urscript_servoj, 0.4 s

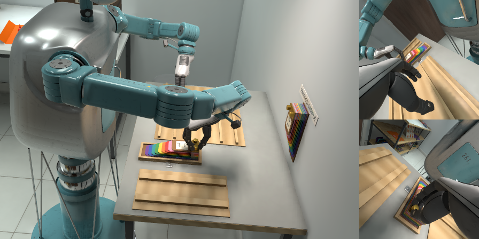R joints 100 18 -106 73 125 -98 -127, 448 -122 60, 0 0 -100, -100 1 0, 7, tips 14 34 124, 24 56 125, 6 56 125. L joints 55 56 -45 126 94 -76 -32, 375 166 98, 0 0 -100, 0 100 0, 65, tips 15 -7 124, 21 -87 125, 4 -87 125. Torso joints 272. Base. Camera 390 -1080 808, 0 83 -56, 100 5 7
servoj([1.7424, 0.3224, -1.8440, 1.2827, 2.1781, -1.7065, -2.2120]) # right
rq_move(236) # right
set_thumb([0.014, 0.034, 0.124]) # right
set_index([0.024, 0.056, 0.125]) # right
set_middle([0.006, 0.056, 0.125]) # right
servoj([0.9619, 0.9846, -0.7799, 2.1927, 1.6418, -1.3301, -0.5521]) # left
rq_move(82) # left
set_thumb([0.015, -0.007, 0.124]) # left
set_index([0.021, -0.087, 0.125]) # left
set_middle([0.004, -0.087, 0.125]) # left
set_torso([0.272])
set_base([0.000, 0.000, 0.0000])

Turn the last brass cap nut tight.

servoj([1.7598, 0.6085, -1.8485, 1.5413, 2.2725, -1.2187, -1.5372]) # right
rq_move(255) # right
set_thumb([0.016, 0.047, 0.120]) # right
set_index([0.022, 0.050, 0.123]) # right
set_middle([0.006, 0.050, 0.122]) # right
servoj([0.9645, 0.9851, -0.7786, 2.1944, 1.6434, -1.3318, -0.5501]) # left
set_thumb([0.015, -0.006, 0.125]) # left
set_middle([0.004, -0.086, 0.126]) # left
